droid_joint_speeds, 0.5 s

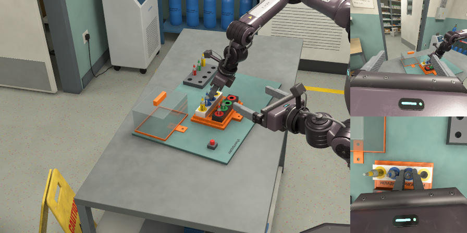R joints 101 48 -114 101 -62 -19 -24, 570 -244 77, 41 -9 -91, -24 -97 -1, 17. L joints -8 37 50 143 -67 12 -103, 424 221 375, 73 -68 -7, -69 -73 -3, 110. Torso joints 740. Base. Camera 454 1279 1087, 14 -80 -59, -99 -13 -5

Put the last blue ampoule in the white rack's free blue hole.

[0.00, 0.00, 0.00, 0.00, 0.00, 0.00, 0.00, 0.77, 0.00, 0.00, 0.00, 0.00, 0.00, 0.00, 0.00, 0.00, 0.000, 0.000, 0.000, 0.000]
